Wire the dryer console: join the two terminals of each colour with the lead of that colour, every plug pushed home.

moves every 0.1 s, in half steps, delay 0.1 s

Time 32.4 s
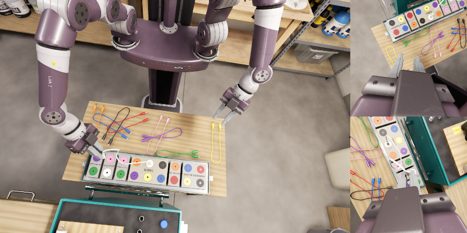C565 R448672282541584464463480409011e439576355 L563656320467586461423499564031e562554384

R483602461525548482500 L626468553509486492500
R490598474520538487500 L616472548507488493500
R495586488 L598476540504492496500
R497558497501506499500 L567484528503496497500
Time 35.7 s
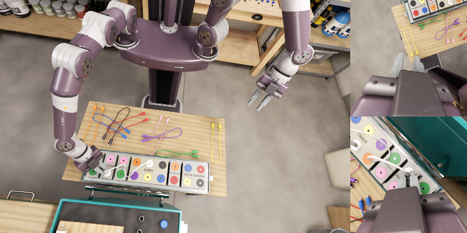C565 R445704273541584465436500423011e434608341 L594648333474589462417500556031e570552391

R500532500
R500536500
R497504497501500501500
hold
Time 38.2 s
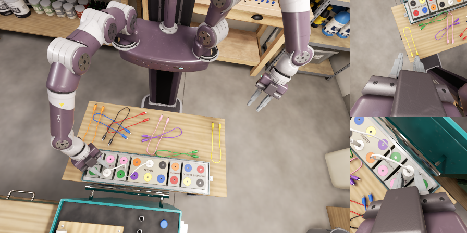C565 R441696276540585465435499424030e433600344 L594648332474589463418500557031e570552391

R459396549501500499500
R457396559504502496500
R454404568506506495500 L493512501503498500500
R452412578507510493500 L482540501508492500500
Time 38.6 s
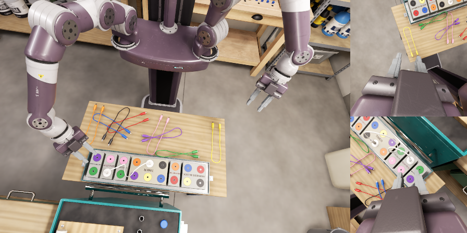C565 R433677286541584465434501425030e431585352 L594648332474589463417500556039e570552391

R452424586507512496500 L472566502520484501500
R451434595506516497500 L466580502531476501500
R450444602506520500500 L460592501538470500500
R450456607504522502500 L458600501538468494500
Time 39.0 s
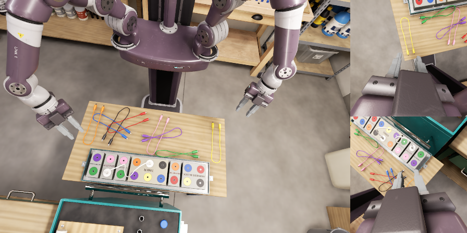C565 R423662305539585463426505433030e428569367 L587663332478595476410490543039e572555384

R449464610503522506500 L456604500534468490500
R447464610504522507500 L458606499525470485500
R445466611505520509500 L462600497518472484500
R445466611507516510500 L469588499511476482500
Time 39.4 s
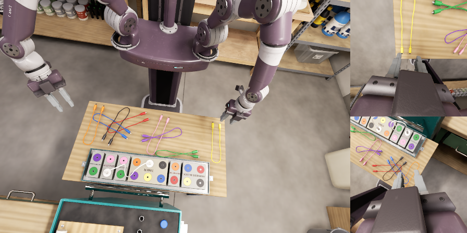C565 R412654328529587459415503447030e429557385 L578687332490599496402491519039e572565365

R451468606505510509500 L477578499508482485500
R460474589505506506500 L487572501502490490500
R474482563 L496554504500494494500
R488490531 L498526504
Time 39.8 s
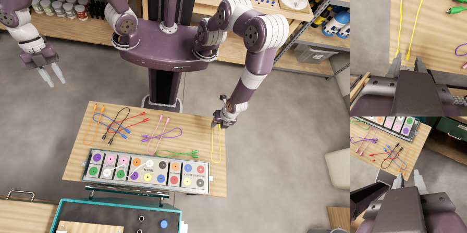C565 R402648348521589459412499453030e433551399 L574704332499600500400499508039e569577351

hold
hold
R500500503
hold
hold
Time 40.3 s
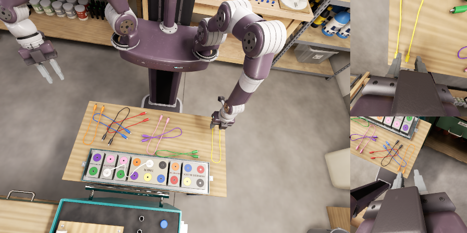C565 R401648350521589460412500453030e433551400 L574705332500600500400500507039e569580349

L504498502
hold
hold
hold
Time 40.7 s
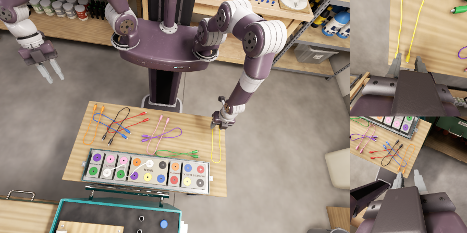C565 R401648350521589460412500453030e433551400 L574705332500600500400500507039e569580349

L499514517500502500488
L499530534
R501498504 L500538535499502501500
L500540527
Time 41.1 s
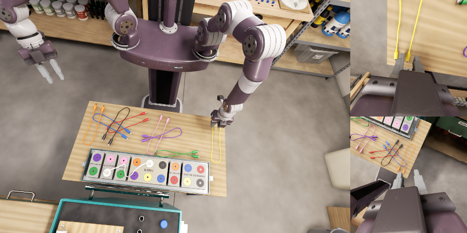C565 R401648350521589460412500453030e433551400 L574710336500600500400500508027e570582348

L499542517500502500500
L500538508
L501522504
L500506503500500500474
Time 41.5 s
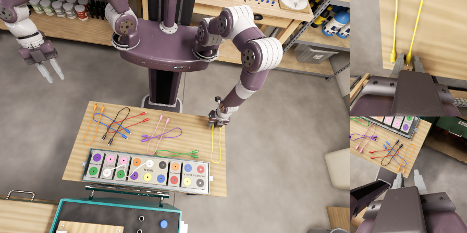C565 R401647351521589460412500453030e433551401 L574718339500600500400500509027e572590345

hold
hold
R501498501
L501500501
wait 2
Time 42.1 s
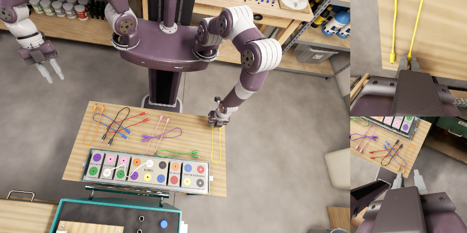C565 R401648351521589460412500453030e433551401 L574718339500600500400500509011e572591345

R501498501500500500514 L500470503
Re500502500 L497436503e491440519
L487410501
L475398499500504500500
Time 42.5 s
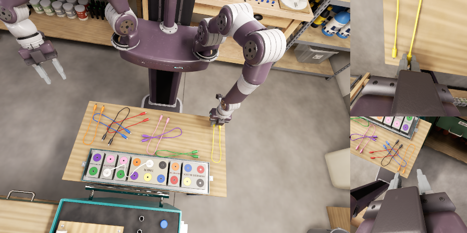C565 R401647350521590461412500453044e433551400 L573710339500600500400500509011e571585347

L461390493501520499500
L451386486500538494500
L448388483499558493500
L450392478496572490500
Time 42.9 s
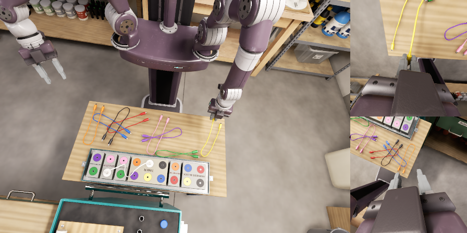C565 R401648351521590461412500453044e433551401 L565686337503600499404503529011e561565360

L450392473492574491500
L449386471488568492500
L449382471483556491500
L451382471479544487500
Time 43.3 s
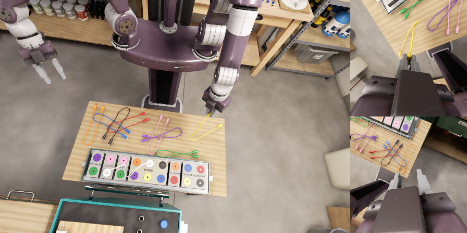C565 R401648351521590461412500453044e433551400 L553662331507599488431514571011e551552378

L451382471475534482500
R506502500 L450380470471526481500
R526516484496498498500 L446382468468524475500
R551534464492494494500 L442382467466528472500
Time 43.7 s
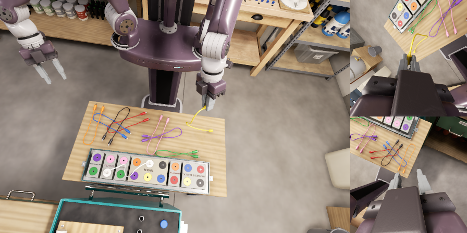C565 R402648350521589460412500453044e433551400 L542637324516593467453537580011e549546398

R575550446484488485500 L436386464461538470500
R593560435479484481500 L431392464460550469500
R596564433481488485500 L430406466460558469500
R594564431485494492500 L430418469461566470500
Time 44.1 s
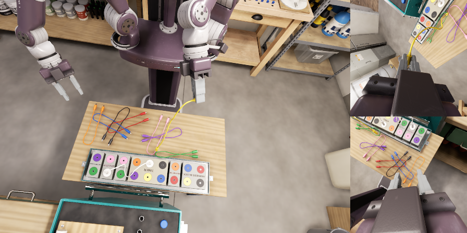C565 R418660338534582453417503445044e429555393 L528614317519575437490565575011e551545407

R593564433490496498500 L433432472464570473500
R593566433494498503500 L433442475466570475500
R589566431497496503500 L423446476465568478500e508496512
R584566432497494500500 L414450479468564480500e499496499
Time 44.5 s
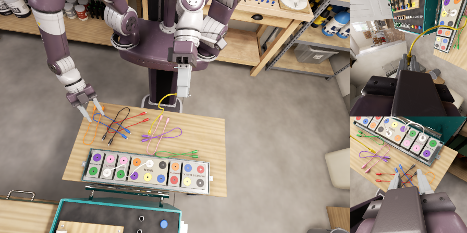C565 R437675322536579450418501442044e431565377 L513601311495554416536579549011e555545412

R574558442497494500500 L414458484478548485500e492498488
R560544455 L424466492488528492500e488500481
R535522476 L453476497494512497500e491498487
R512504495497500500500 L484488504497504500500e497500497
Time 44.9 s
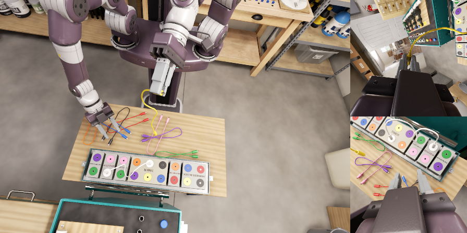C565 R452686310538579451421500439044e438576363 L496593307474544414554580525011e553544409

L500494506e501500501
Le500500500
hold
R501500499
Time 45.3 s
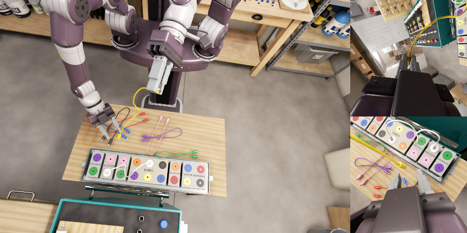C565 R452686310538578450421500439044e438577363 L495592308473543414554580524011e552544409

L500500500
L500500500
L501498501
hold
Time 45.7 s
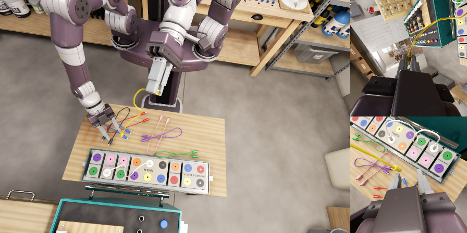C565 R452686310538578450421500439044e438577362 L495593307474544414555580524011e552544408

hold
hold
hold
hold
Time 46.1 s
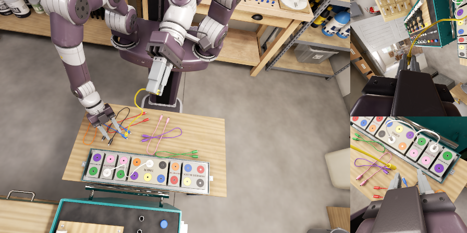C565 R452686310538578450421500439044e438577362 L495593307474543414555580524011e552544408

hold
hold
hold
hold
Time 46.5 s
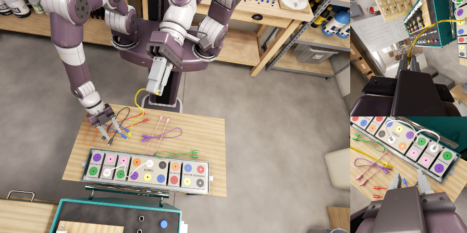C565 R452686310538578450421500439044e438577362 L495593307474543414555580524011e552544408

hold
hold
hold
hold
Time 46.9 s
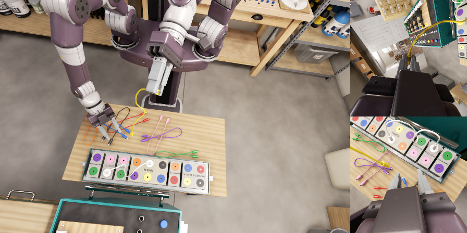C565 R452686310538578450421500439044e438577362 L495593307474543414555580524011e552544408

hold
hold
hold
hold
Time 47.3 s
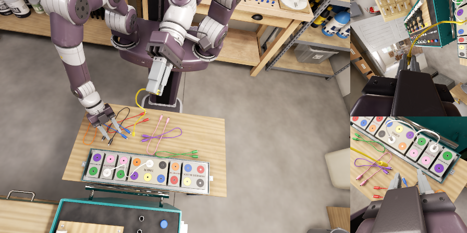C565 R452686310538578450421500439044e438577362 L495593307474543414555580524011e552544408

hold
hold
hold
hold
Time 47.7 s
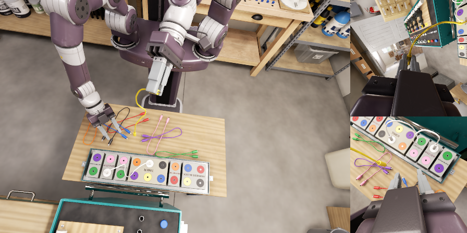C565 R452686310538578450421500439044e438577362 L495593307474543414555580524011e552544408

hold
hold
hold
hold
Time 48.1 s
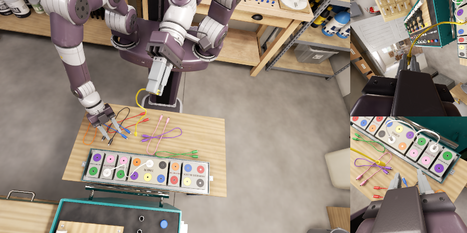C565 R452686310538578450421500439044e438577362 L495593307474543414555580524011e552544408

hold
hold
hold
hold
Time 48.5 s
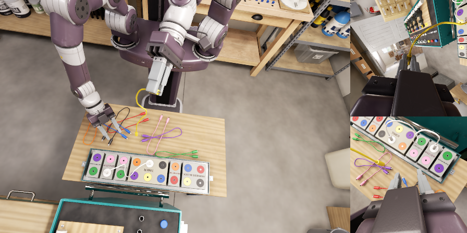C565 R452686310538578450421500439044e438577362 L495593307474543414555580524011e552544408

hold
hold
hold
hold
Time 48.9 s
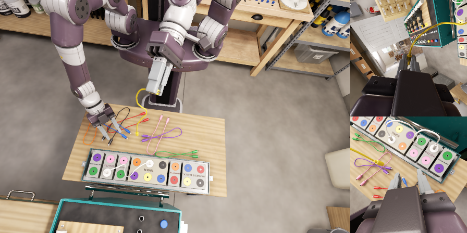C565 R452686310538578450421500439044e438577362 L495593307474543414555580524011e552544408

hold
hold
hold
hold
R521500519503496506500
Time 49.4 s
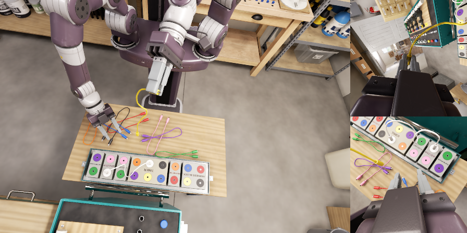C565 R452686310538578450421500439044e438577362 L495593307474543414555580524011e552544408

R541500535507490513500
R565502541507486516500
R581504537505484514500
R576502517501488510500
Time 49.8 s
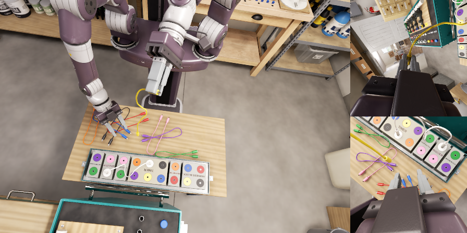C565 R460687315535582455425496434044e445574364 L495593307474544414555580524011e552544408

R559502499
R533502494500498500500
hold
hold
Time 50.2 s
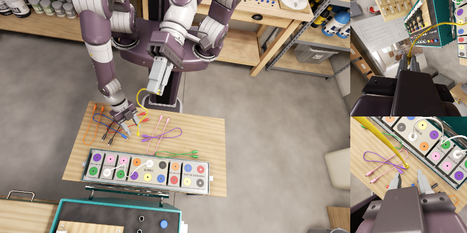C565 R473688317533584458429493430044e455574365 L495593307474543414554580524011e552544408

hold
R517498489
R533498477
R525498482
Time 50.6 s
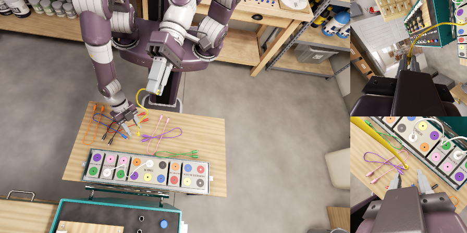C565 R474688315534584458429493430044e456575364 L495593307474543414555580524011e552544408

R509498495500500500460
R501498501499500499460
R500498503497500500467
hold
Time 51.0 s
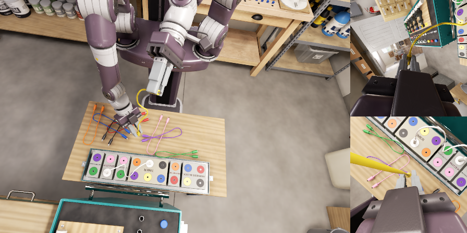C565 R478688313534584458429494430012e458575363 L495593307473543414554580524011e552544408

R497494503 L506502503
R481476504500496503500 L523520504501498501500
R464454506496490507500 L542544504506494503500
R452428504488474519500 L561572506519482509500
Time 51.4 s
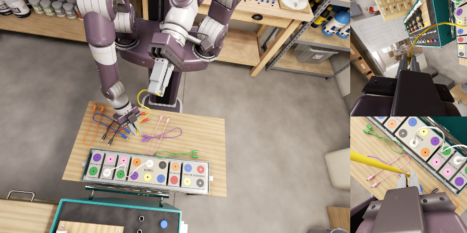C565 R476686313533584457429492430011e457573364 L497595307474544414554580525011e552544409

R448406500479456533500 L572596507533470515500
R458396493472442540500 L568606502540468523500e481494468
R475392488468434538500 L558608498542474527500
R494388481465432533500 L545614499543486531500
